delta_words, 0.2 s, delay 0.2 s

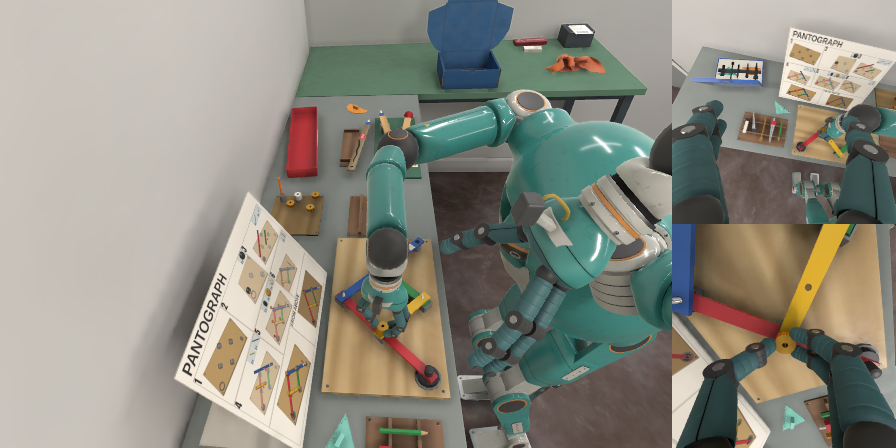R 50 751 495, -2 100 2, 90 3 -43, 14, tips 0 -17 145, 12 14 147, -12 15 147. L 121 374 279, -68 73 1, -5 -6 100, 126, tips 0 75 145, 12 -74 147, -12 -74 147. Base. Camera 809, -4 68 73, 100 6 0

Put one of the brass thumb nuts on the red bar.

R right 1 down 1 away 1 cw 55 close 14t500511496i500492497m500492497 L right 0 B500500500
